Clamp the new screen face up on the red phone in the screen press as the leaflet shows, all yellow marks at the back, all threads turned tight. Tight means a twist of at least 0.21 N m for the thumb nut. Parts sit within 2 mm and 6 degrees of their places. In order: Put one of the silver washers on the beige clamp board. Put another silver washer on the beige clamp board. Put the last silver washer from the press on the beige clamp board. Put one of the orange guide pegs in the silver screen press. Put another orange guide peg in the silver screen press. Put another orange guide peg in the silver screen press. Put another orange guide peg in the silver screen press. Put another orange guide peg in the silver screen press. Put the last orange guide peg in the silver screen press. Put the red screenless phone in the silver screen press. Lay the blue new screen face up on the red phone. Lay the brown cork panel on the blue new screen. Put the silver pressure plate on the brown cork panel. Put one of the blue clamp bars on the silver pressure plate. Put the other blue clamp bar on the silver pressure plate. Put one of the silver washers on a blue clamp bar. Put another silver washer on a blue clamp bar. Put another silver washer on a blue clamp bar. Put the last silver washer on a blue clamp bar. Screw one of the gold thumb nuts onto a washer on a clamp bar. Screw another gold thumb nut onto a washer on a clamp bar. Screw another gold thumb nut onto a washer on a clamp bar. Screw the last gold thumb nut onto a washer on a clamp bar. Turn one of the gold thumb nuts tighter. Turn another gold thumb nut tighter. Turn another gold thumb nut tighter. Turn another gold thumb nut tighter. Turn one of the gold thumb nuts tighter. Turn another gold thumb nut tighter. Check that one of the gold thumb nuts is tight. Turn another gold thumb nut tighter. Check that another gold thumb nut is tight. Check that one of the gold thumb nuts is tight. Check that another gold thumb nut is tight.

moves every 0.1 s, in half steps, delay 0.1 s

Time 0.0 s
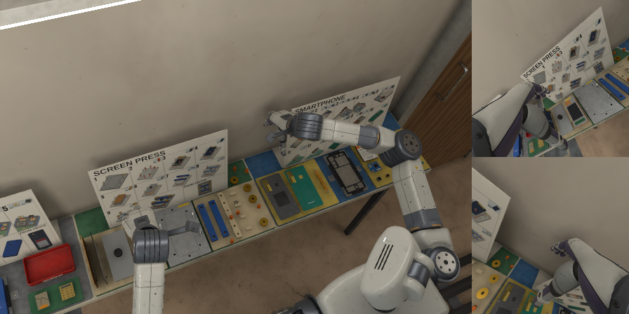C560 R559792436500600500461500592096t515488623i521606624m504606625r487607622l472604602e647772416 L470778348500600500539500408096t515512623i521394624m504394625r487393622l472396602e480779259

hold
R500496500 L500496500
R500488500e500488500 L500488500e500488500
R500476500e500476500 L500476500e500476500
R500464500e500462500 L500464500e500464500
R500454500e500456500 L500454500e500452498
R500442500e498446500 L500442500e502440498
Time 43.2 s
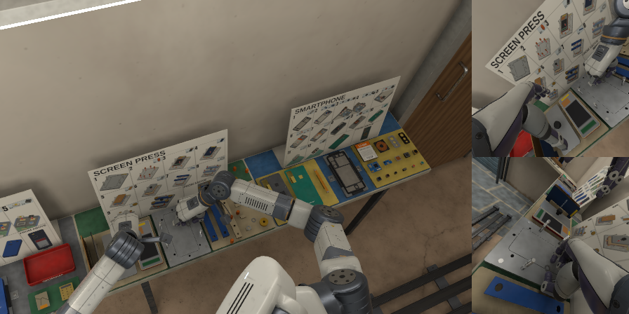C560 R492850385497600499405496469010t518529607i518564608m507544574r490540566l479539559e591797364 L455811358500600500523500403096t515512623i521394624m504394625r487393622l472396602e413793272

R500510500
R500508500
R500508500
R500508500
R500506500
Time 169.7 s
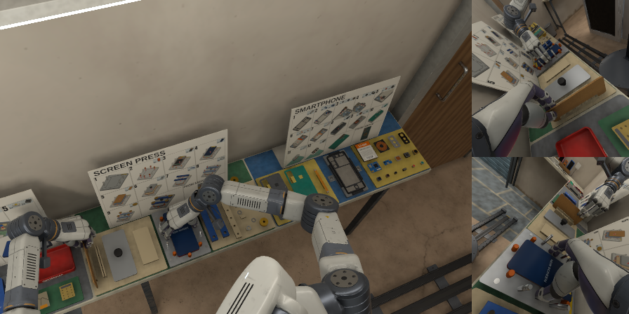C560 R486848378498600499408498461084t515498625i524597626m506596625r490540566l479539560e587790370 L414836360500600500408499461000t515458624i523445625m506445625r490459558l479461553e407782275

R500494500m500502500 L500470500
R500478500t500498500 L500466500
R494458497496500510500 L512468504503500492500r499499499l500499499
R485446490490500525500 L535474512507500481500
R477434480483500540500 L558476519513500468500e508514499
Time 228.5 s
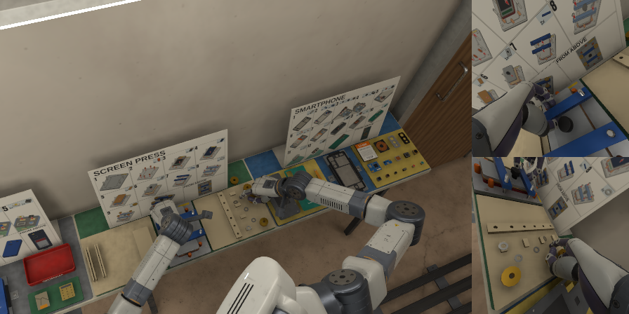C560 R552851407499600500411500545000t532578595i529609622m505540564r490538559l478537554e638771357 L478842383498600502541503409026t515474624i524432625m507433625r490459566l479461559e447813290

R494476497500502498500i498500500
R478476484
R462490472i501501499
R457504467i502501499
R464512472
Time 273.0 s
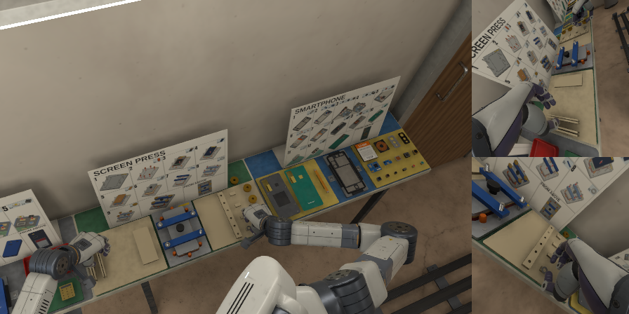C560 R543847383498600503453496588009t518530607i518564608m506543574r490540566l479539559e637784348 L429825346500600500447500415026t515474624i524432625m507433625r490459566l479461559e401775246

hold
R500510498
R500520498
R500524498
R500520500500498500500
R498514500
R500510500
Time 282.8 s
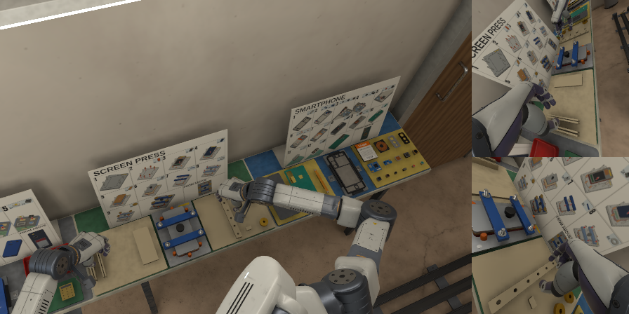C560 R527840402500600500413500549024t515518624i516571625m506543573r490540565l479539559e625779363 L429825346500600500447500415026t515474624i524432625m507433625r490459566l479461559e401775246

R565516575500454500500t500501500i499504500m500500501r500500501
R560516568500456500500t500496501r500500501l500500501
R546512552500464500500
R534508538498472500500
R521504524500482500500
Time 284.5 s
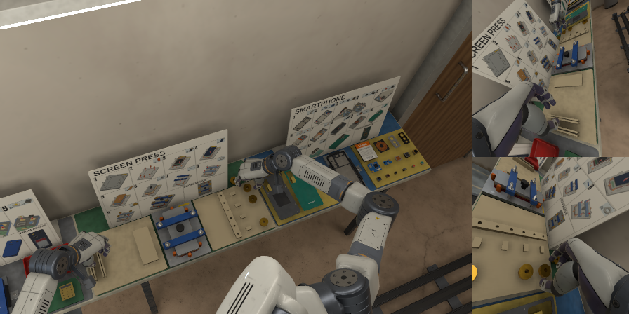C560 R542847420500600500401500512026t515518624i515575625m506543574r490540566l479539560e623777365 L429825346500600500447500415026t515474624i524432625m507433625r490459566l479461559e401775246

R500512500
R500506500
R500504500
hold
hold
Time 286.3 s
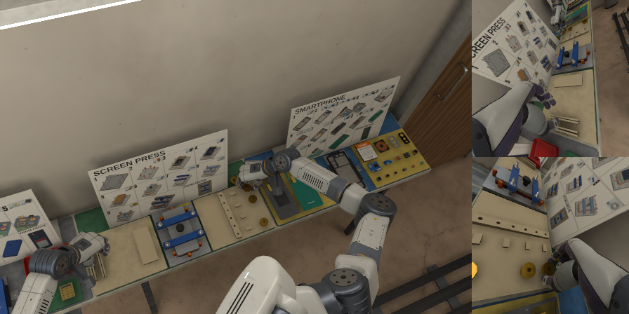C560 R542849420500600500401500512012t515529624i515567625m506543572r490540564l479539558e622778365 L429825346500600500447500415026t515474624i524432625m507433625r490459566l479461559e401775246

Rt501511497i502488497m500500497r500500497l501501497
Rm500500497
Rm500500497r500500497l500500498
Rm500500497r500501497l500500498
R500494500
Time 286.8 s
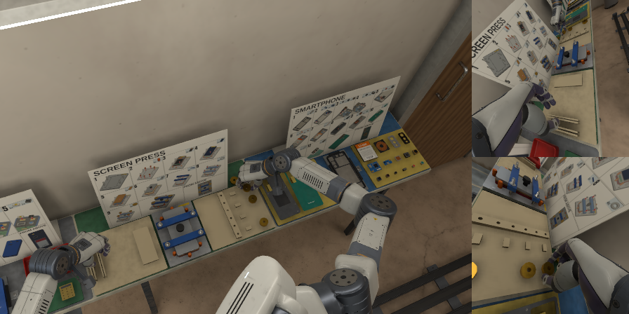C560 R542849420500600500401500512011t515529624i516567625m506544568r490540560l479540554e622778365 L429825346500600500447500415026t515474624i524432625m507433625r490459566l479461559e401775246

R500484500m500500497r500501498l500501498
R502476486500502500500e518480499
R509476459500504500500m500501497r500501498
R491476440500506500500
R454476434498508500500l500501499
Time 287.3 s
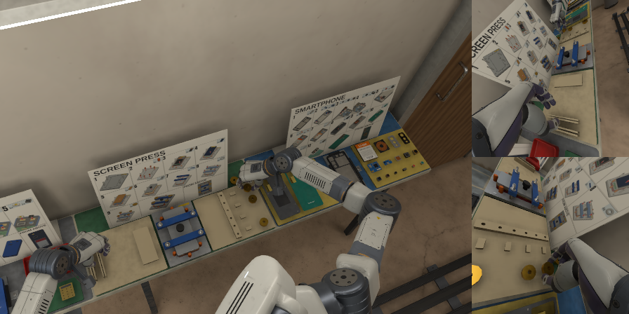C560 R543845415500600500401500514012t515529624i516567625m506544563r490542557l479541552e628774364 L429825346500600500447500415026t515474624i524432625m507433625r490459566l479461559e401775247

R416472444498510500500r499501499
R396472451498510500500
R392472456500510500500
R394472457500510500500
R396474455500510500500
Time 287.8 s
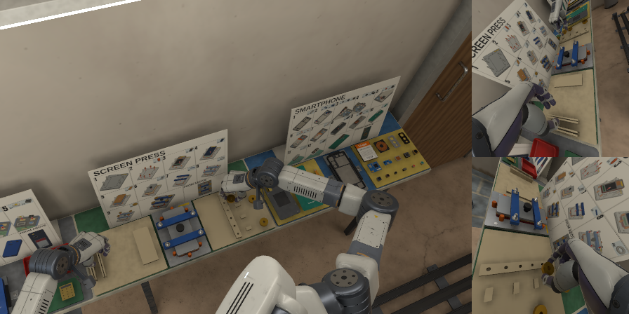C560 R522838402501600500402501521012t515529624i516567625m506545563r490542556l478542551e619777368 L429825346500600500447500415026t515474624i524432625m507433625r490459566l479461559e401775247

R394472455500510502500e427518525
R396474457500510502500
R393472459500510500500
R396474457500510500500
R396472457502510500500
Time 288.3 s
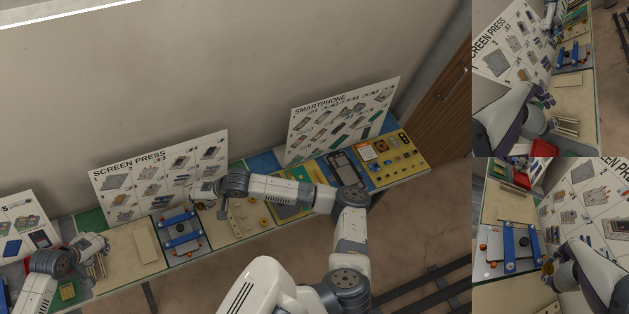C560 R497832392500600499404500529012t515529624i516567625m506545563r490542556l478542551e599782373 L429825346500600500447500415026t515474624i524432625m507433625r490459566l479461559e401775247

R396474455502510500500
R394474457500510500500
R409490463500508500500e411508500
R435516473e436510494
R464532484
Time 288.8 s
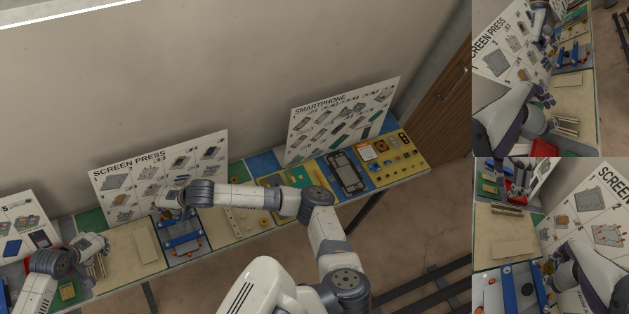C560 R473828382500600499407501537012t515529624i516567625m506545563r490542556l478542551e578785373 L429825346500600500447500415026t515474624i524432625m507433625r490459566l479461559e401775247

R487530494500502502500
R498522498
R502514500
R500508500t502511498i501488497r500501500
hold
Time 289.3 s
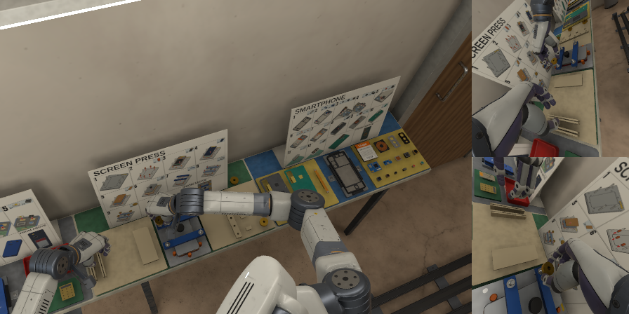C560 R470833380500600499407500538012t515529624i516567625m506545563r490542556l478542551e576787371 L429825346500600500447500415026t515474624i524432625m507433625r490459566l479461559e401775247

hold
hold
hold
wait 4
R502500500
R502504500
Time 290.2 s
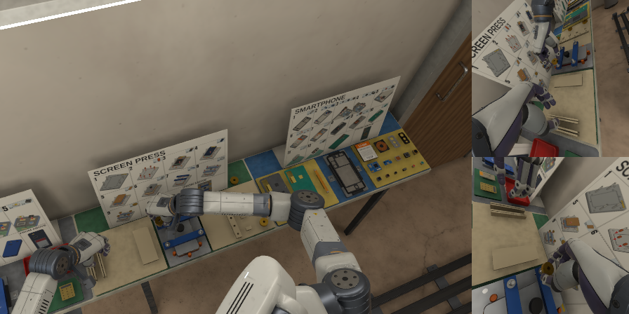C560 R470834380500600499407500537012t517529625i515567625m506545563r490543556l478542551e576787371 L429825346500600500447500415026t515474624i524432625m507433625r490459566l479461559e401775246

R500508500
R500512500
R500512500t499511497
R500514500
R500512502
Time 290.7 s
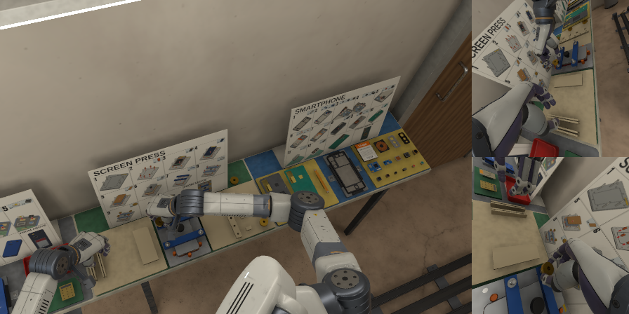C560 R470836380500600499407500537012t516529625i515567625m506545563r490543556l478542551e576788371 L429825346500600500447500415026t515474624i524432625m507433625r490459566l479461559e401775246

R500512500
hold
hold
hold
R500500502499500496500t500506499i501494499
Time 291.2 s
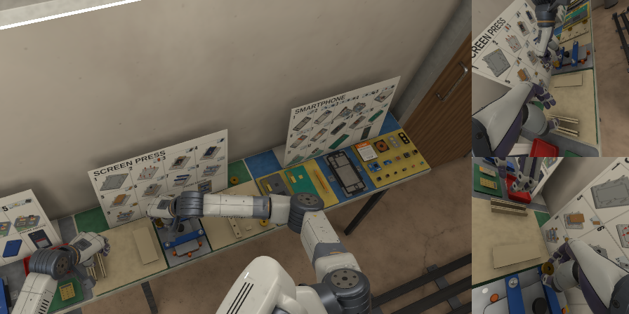C560 R470838380500600500407500537012t516529625i515567625m506545563r490543556l478542551e576789370 L429825346500600500447500415026t515474624i524432625m507433625r490459566l479461559e401775246

R500498502497500491500t500499500i500499500
R500496500496500487500t500498500i500502500
R502496500494500485500t500496500i500504500
R504496499493500481500t500489500i500510500m500499503r500499502l500499501
R504494499493500481500i500510500m500500506r500500504l501497503
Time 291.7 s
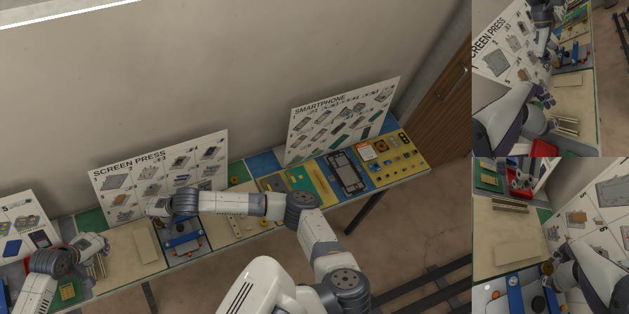C560 R471837380510599496408511537020t516523625i515573626m506544564r490543556l478541551e572786371 L429825346500600500447500415026t515474624i524432625m507433625r490459566l479461559e401775247

R505494497493500483500t499494500m500500506r500499504l501498505
R506496499494500487500i500500499m500500506l501499503
R517498509497500491500i500497500m500499505r500497504l500500502
R529500519m500500504r500498504l500500502
R542502513i500497500r500499505
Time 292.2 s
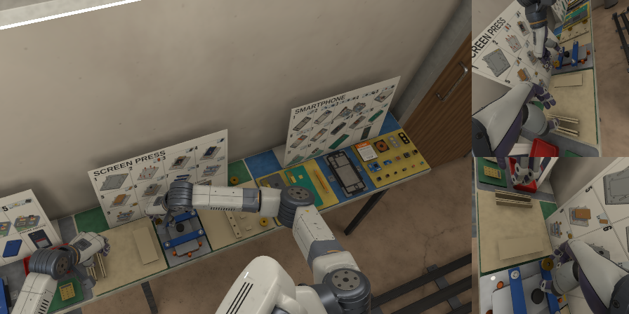C560 R474836381520598493409521537029t515517625i515580626m506543573r490540563l478539556e570784373 L429825346500600500447500415026t515474624i524432625m507433625r490459566l479461559e401775246

R546502493i500495500r500500502l501500502
R533500471m500500501r500500502l501500502
R515500456i501495500e518504499
R489500454l500500502
R468500458l500500501
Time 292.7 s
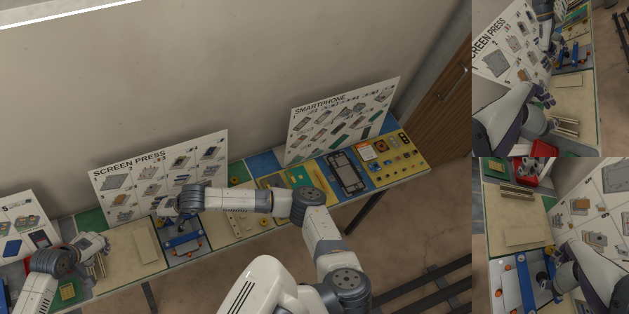C560 R481836376520598493410521538025t515517625i514571625m506544574r490540566l479539559e576785373 L429824346500600500447500415026t515474624i524432625m507433625r490459566l479461559e401775247

R455502481i501503500
R452504507i501506500
R465504531i500508501
R482502548i499511501
R508500550i498511501
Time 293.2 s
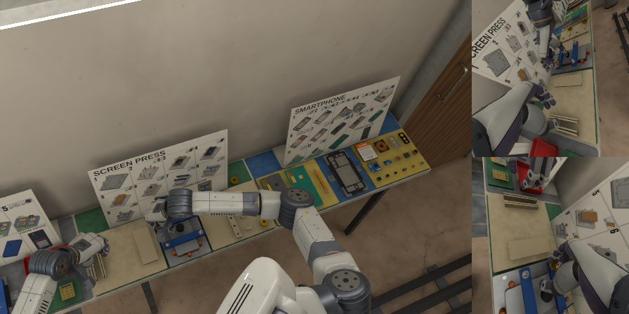C560 R472836376520598492409521536027t515518625i517574625m506544574r490540566l479539560e568784372 L429825346500600500447500415026t515474624i524432625m507433625r490459566l479461559e401775246

R531502546i498507500
R544502519i498501500
R544500493i499498500
R531498471i500496500
R515500458i501493500
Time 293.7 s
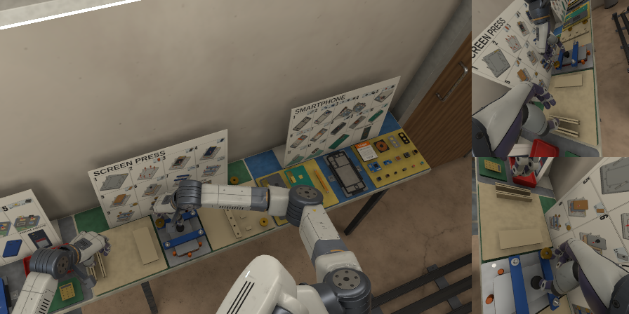C560 R481836380520598493410521537030t515517625i513582625m506544574r490540566l479539560e576784373 L429825346500600500447500415026t515474624i524432625m507433625r490459566l479461559e401775247

R489502454i502494500
R468502460i502496500e470502497
R453502478i502501500
R451502504i501505501
R463502530i500507501
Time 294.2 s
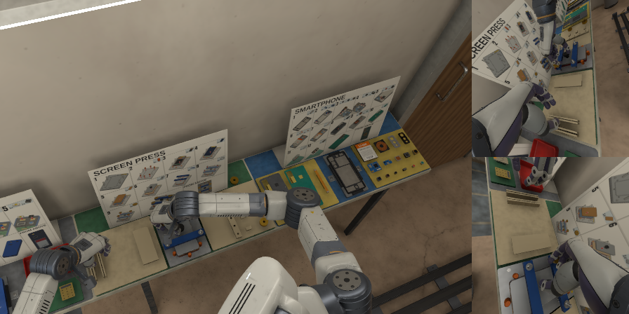C560 R475837373520598492409521537024t515517625i516569625m506544574r490540566l479539560e570785372 L429824346500600500447500415026t515474624i524432625m507433625r490459566l479461559e401776246

R482502548i499509501
R508500548i498507500
R532500542i498504500
R544500517i499499500
R544500493
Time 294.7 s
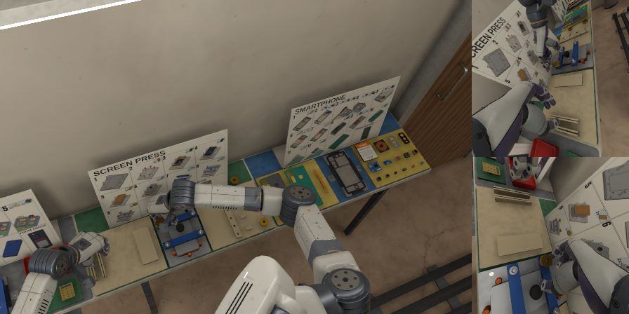C560 R477837382520598492409521537030t515517625i515581626m506544574r490540566l479539560e572784373 L429825346500600500447500415026t515474624i524432625m507433625r490459566l479461559e401776246

R529500470i500496500
R513502458i501494500
R489502454i501494500
R468502460i502497500
R455502481
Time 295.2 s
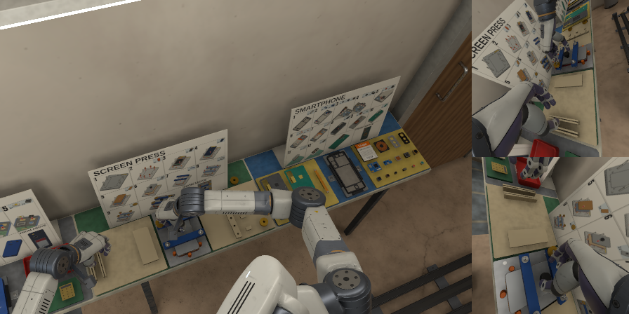C560 R479837374519598493410521537025t515517625i515570625m506544574r490540566l479539560e575786372 L429824346500600500447500415026t515474624i524432625m507433625r490459566l479461559e401776247

R451504504i501505501
R465504529i500508501
R482502546i499510501
R508500550i499509500
R531500546e526486512
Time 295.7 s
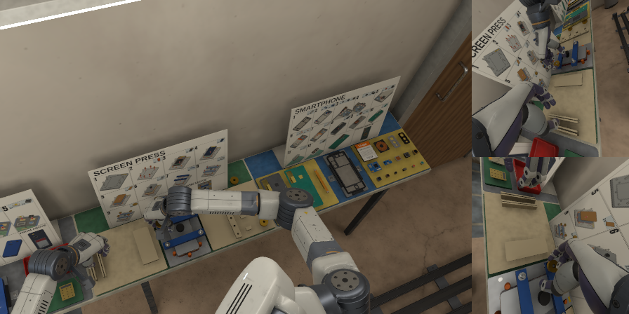C560 R472837379520598492409521536030t515518625i516580626m506544574r490540566l479539560e568785372 L428825346500600500447500415026t515474624i524432625m507433625r490459566l479461559e401776246

R544502519i498500500
R544500493i499498500
R529500470i499496500
R513500458i500494500
R489500454i502493500
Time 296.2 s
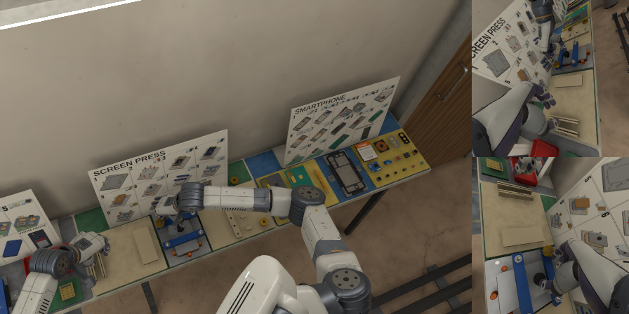C560 R481837379520598493410521538030t515517625i513580625m506544574r490540566l479539560e577785373 L429825346500600500447500415026t515474624i524432625m507433625r490459566l479461559e401775247

R467500454i502494500
R450502474
R449504502i501506501
R463504530i500508501
R482502548i499510501
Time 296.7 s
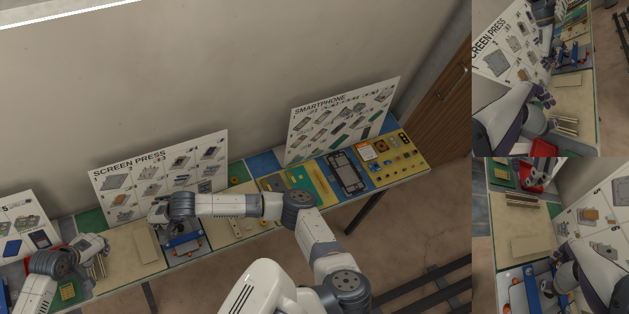C560 R473837374520598492409521536025t515517625i517570625m506544574r490540566l479539560e569785372 L429825346500600500447500415026t515474624i524432625m507433625r490459566l479461559e401776246

R508500550i499510500
R531500544i498506500
R544502519
R543500495i499497500
R531500473i499496500
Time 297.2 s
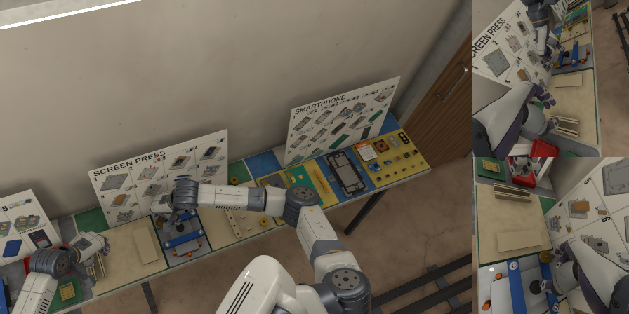C560 R479837381520598492409521537031t515517625i514583625m506544574r490540566l479539560e574785373 L429825346500600500447500415026t515474624i524432625m507433625r490459566l479461559e401775247

R515500458i500494500
R489500454i502493500e492504497
R467502454i502493500e470502495
R450502472i502500500
R448504498i501506501
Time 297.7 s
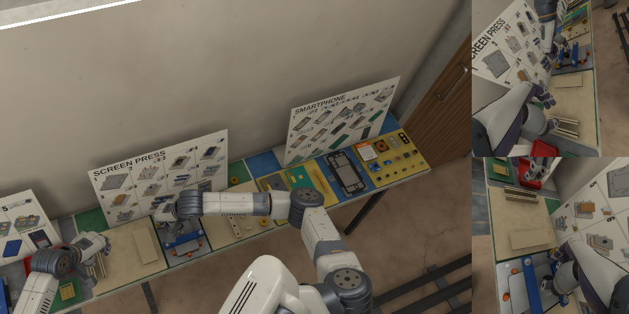C560 R478837373519598493410521537024t515517625i516568624m506544574r490540566l479539560e573786372 L429824346500600500447500415026t515474624i524432625m507433625r490459566l479461559e401775247

R454504511i500509501
R466502511i499510501
Ri499507500
Ri499501500
R498498498
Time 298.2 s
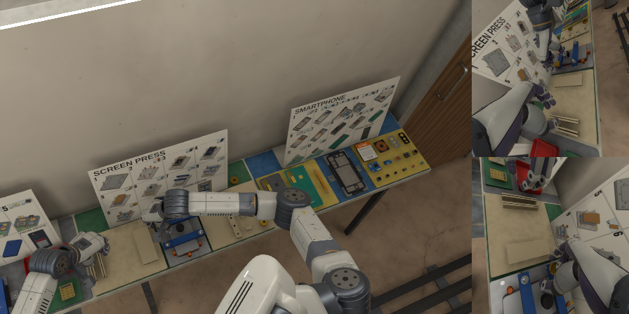C560 R471838374520598492410521537029t515518625i515579625m506544574r490540566l479539560e566785371 L429825346500600500447500415026t515474624i524432625m507433625r490459566l479461559e401775246

Ri500498500
hold
hold
hold
R500490498t500501500i500498500
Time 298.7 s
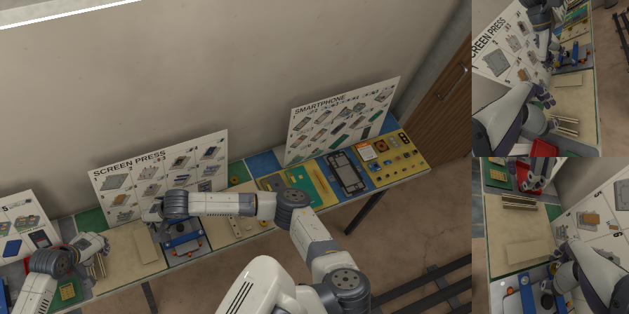C560 R470838374520598492409521537028t515517625i515577625m506544574r490540566l479539560e566785371 L429825346500600500447500415026t515474624i524432625m507433625r490459566l479461559e401775246

R502478500
R511462506i500499500
R526454512500500502500
R557470525501502504500
R585492538503502507500
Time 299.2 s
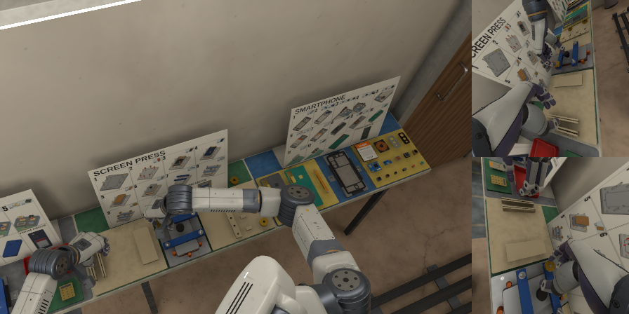C560 R475830377518598493409520537026t515518625i515575625m506544574r490540566l479539560e571783374 L429825346500600500447500415026t515474624i524432625m507433625r490459566l479461559e401775246

R604510545503504507500
R606514545503504509500e616496498
R604516545503504509500
R604516545503502507500
R602516545503502507500
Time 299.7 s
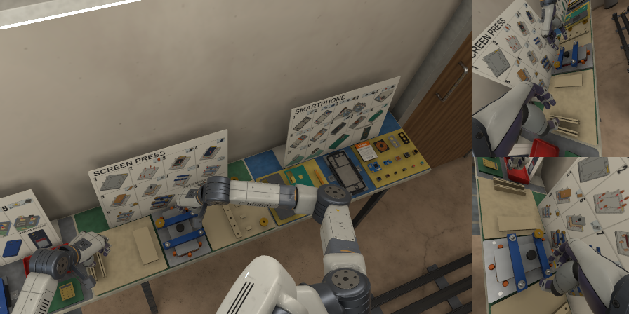C560 R499833388512599495409513540026t515518625i515575625m506544574r490540566l479539560e598782373 L429825346500600500447500415026t515474624i524432625m507433625r490459566l479461559e401775246

R604514547503504507500
R604514545503504507500
R606516545503504507500
R604516545503502509500
R602516545503504509500e580464468
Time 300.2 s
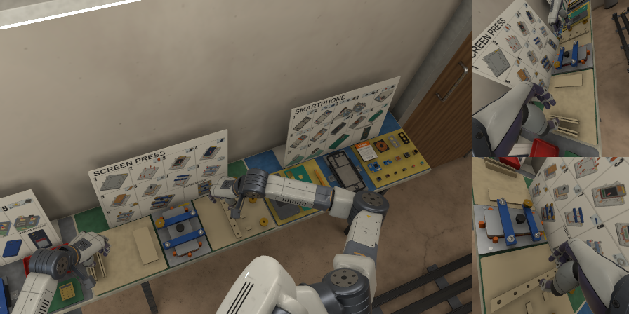C560 R524836399506600498410506543026t515518625i515575625m506544574r490540566l479539560e622778366 L429825346500600500447500415026t515474624i524432625m507433625r490459566l479461559e401775246

R604514547503504507500
R600514544503504507500
R583518538503502507500
R561524526
R532524513
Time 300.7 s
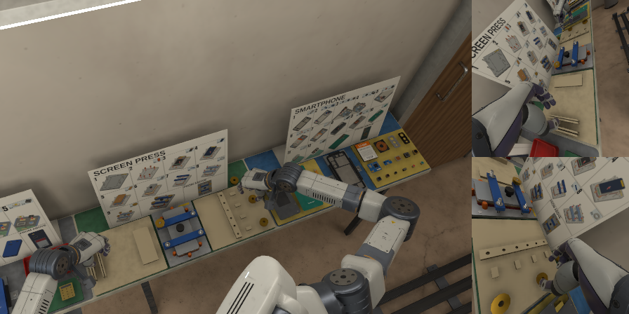C560 R545840409500600500411500545026t515518625i515575625m506544574r490540566l479539560e636771359 L429825346500600500447500415026t515474624i524432625m507433625r490459566l479461559e401775246

R511522506
R500516500
R498510500
hold
R500502500
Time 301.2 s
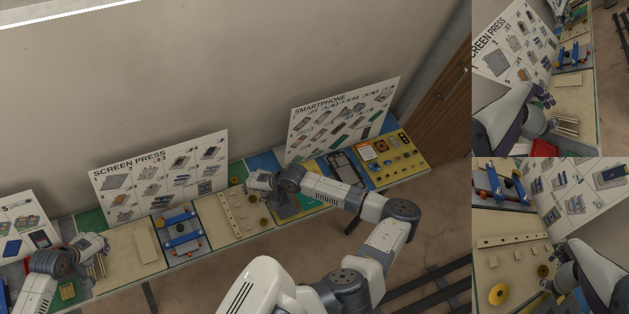C560 R547844409500600500411500545026t515518625i515575625m506544574r490540566l479539560e636771359 L429825346500600500447500415026t515474624i524432625m507433625r490459566l479461559e401775246

hold
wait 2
R500512500
R500522498500502500500
R500524498
R500518500
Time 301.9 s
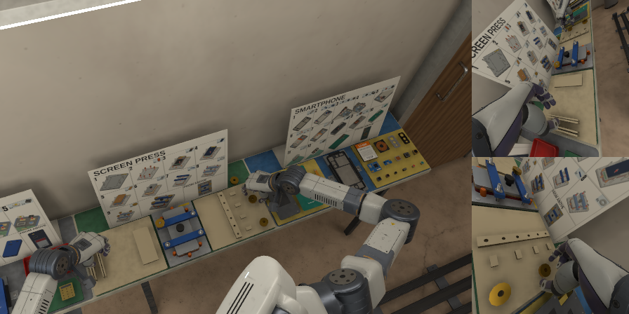C560 R547847409500600500411500546026t515518625i515575625m506544574r490540566l479539560e635773359 L429825346500600500447500415026t515474624i524432625m507433625r490459566l479461559e401775246

R500512500
R500508500
hold
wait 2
Rt500506500i500495500
hold
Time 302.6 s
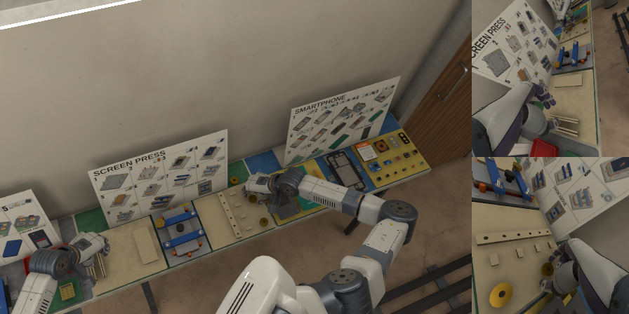C560 R547849409500600500411500546026t515518625i515575625m506544574r490540566l479539560e634774359 L429825346500600500447500415026t515474624i524432625m507433625r490459566l479461559e401775246

Rt500506500i500495500
Rt500506500i500495500
Rt500505500i500495500
Rt500500499i500495500
Rt500503499i500498499
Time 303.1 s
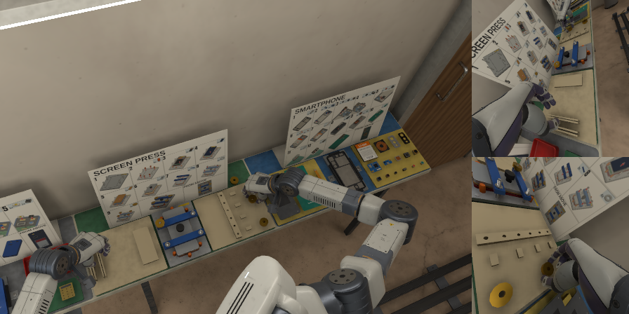C560 R547849409500600500411500546015t515526625i515568626m506544574r490540566l479539560e634774359 L429825346500600500447500415026t515474624i524432625m507433625r490459566l479461559e401775246

Rt501508498i501494498m500500498r500500498l500500499
Rt501513497i501491497m500500497r500500497l501500497
Rt501513497i501489498m500500497r500500497
Rm500500497r500500497l501501497
Rm500500497r500500497
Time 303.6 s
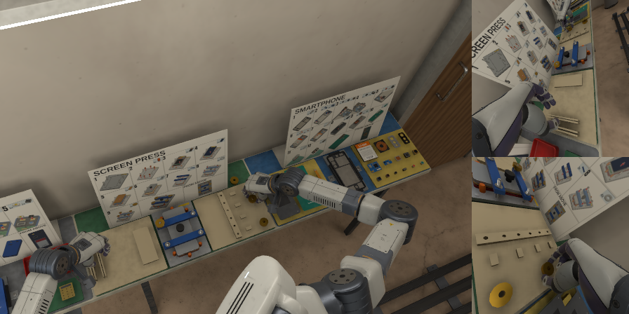C560 R547849409500600500411500546013t515528624i515567625m507544571r490540563l479539557e634774359 L429825346500600500447500415026t515474624i524432625m507433625r490459566l479461559e401775246

Ri502489497m500500497r500500497l501501498
Rm500500497r500500497l500500498
hold
R500498500m500500497r500501497l500500498
R500490500
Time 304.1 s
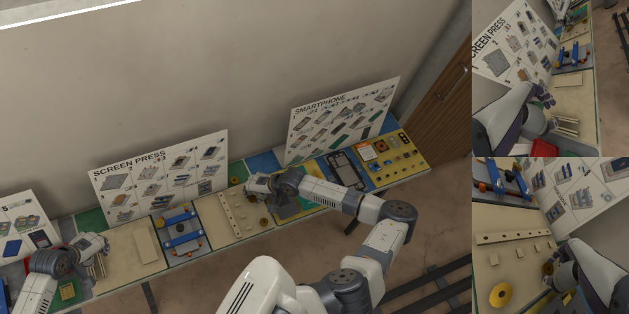C560 R547849409500600500411500546013t515528624i516567625m507544567r490540559l479540554e634774359 L429825346500600500447500415026t515474624i524432625m507433625r490459566l479461559e401775246

R496480497i501490497m500500497r500501498l500501498
R473476490500498500500
R446478481
R419476473500496500500t502511497m500501499r500501499l500501499
R406472469500494500500
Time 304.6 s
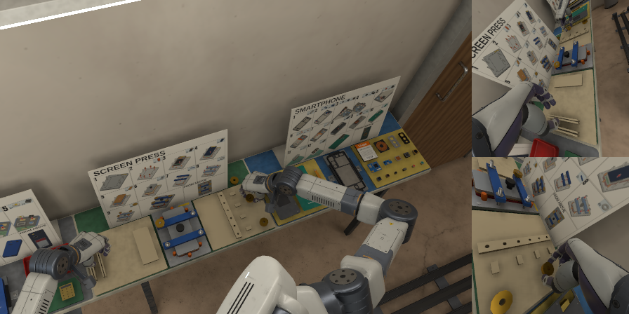C560 R540845407500600500411500545013t514528624i516567625m507544564r490541557l478541551e631775361 L429825346500600500447500415026t515474624i524432625m507433625r490459566l479461559e401775246

R398470465
R398470465502494500500r499502499
R400470466e434520530
R398470465500494500500
R400472464500494500500
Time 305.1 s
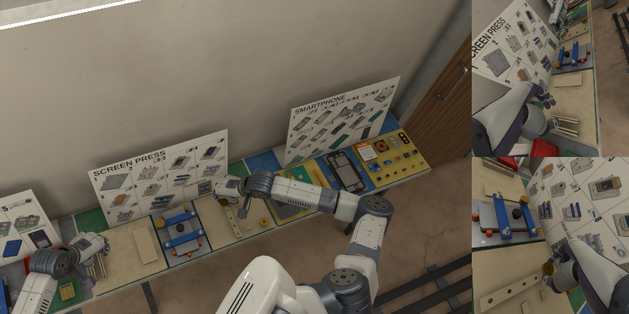C560 R517837399500600501409500541013t515528624i516567625m507545563r490543556l478542551e616781367 L429825346500600500447500415026t515474624i524432625m507433625r490459566l479461559e401775247

R402472466
R419476473500496500500
R439482478
R464494486
R483504493
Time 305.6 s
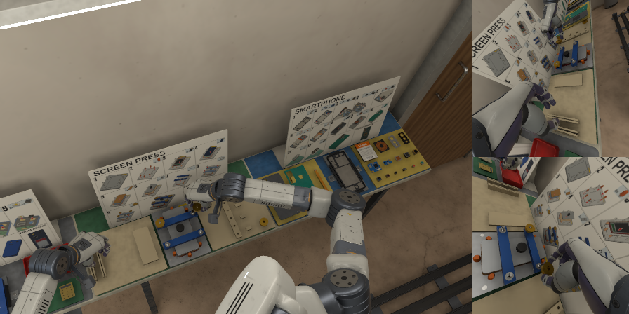C560 R497832391500600500407500538013t515528624i516567625m507545563r490543556l478542551e601784371 L429825346500600500447500415026t515474624i524432625m507433625r490459566l479461559e401775247

R494510499
R498508500
R500504500
hold
hold
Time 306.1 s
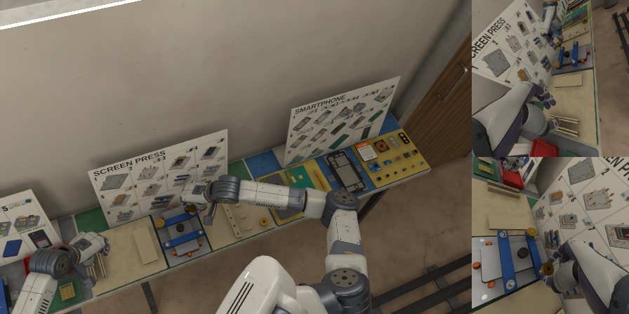C560 R496834391500600500407500538013t515528624i516567625m507545563r490543556l478542551e600785371 L429825346500600500447500415026t515474624i524432625m507433625r490459566l479461559e401775246

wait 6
R502504502
R502508502
R500512500
R500514500
R500514500
